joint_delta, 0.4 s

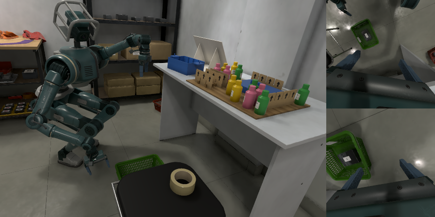R joints -16 37 -9 92 -139 59 62, 312 -354 223, 18 14 -97, -80 -55 -23, 104. L joints 118 11 -97 73 -64 97 -118, 480 15 765, 0 0 -100, 0 100 0, 110. Torso joints 11. Base. Camera 816 -1224 1119, -14 89 -43, 98 18 7

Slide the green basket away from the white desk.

R633415429372442498499460 B500500500
